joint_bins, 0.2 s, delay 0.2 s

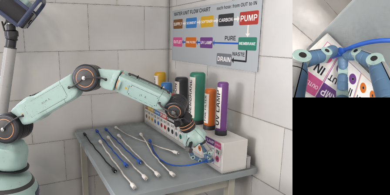R joints 32 42 61 25 41 -150, 649 -357 56, 49 -9 -86, -20 96 -22, 6, tips 0 -15 145, 4 8 144, -6 7 146. Torso joints 128. Base. Camera 4 -1270 523, 39 90 -20, 92 -39 0

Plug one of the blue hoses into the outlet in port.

127 132 120 125 131 132 39 128 128 128 128 128 128 128 128 128 128 128 128 128
